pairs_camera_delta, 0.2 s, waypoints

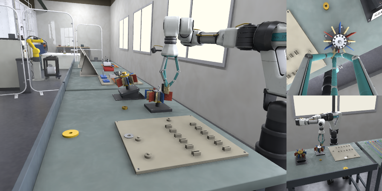R 125 -56 1001, -3 96 26, 67 -18 72, 0, tips 0 -10 198, 3 3 199, -4 3 199. Base. Camera 1179, 4 -97 -25

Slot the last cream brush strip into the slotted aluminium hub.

position x=-2 y=+29 z=+7 rotation rx=+1.3 ry=+0.2 rz=-0.5 grip=+13 thumb thumb_x=+0 thumb_y=+14 thumb_z=-5 index index_x=-20 index_y=-12 index_z=-10 middle middle_x=+19 middle_y=-11 middle_z=-10 | base forward=+0 left=+0 turn_left=+0.0
